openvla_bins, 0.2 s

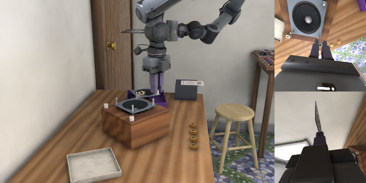R 68 -286 1319, -100 4 -6, 2 94 33, 1. L 71 -9 1018, 2 94 33, 77 -22 59, 14. Base. Camera 508, -2 -94 -33

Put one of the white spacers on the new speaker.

128 128 128 128 128 128 1 121 127 129 128 128 128 0 128 128 128
